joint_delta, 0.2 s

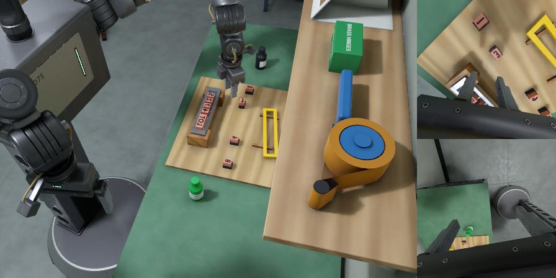R joints 153 35 -127 115 -74 45 -131, 429 -292 377, 1 0 -100, -94 -34 -1, 110. L joints 111 53 -122 115 -71 5 19, 459 383 98, 0 0 -100, 76 -65 0, 37. Torso joints 746. Camera 846 -512 1070, -29 54 -79, 90 45 -3

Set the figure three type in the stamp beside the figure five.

R500500500500500500500500 L499487470449528508281500
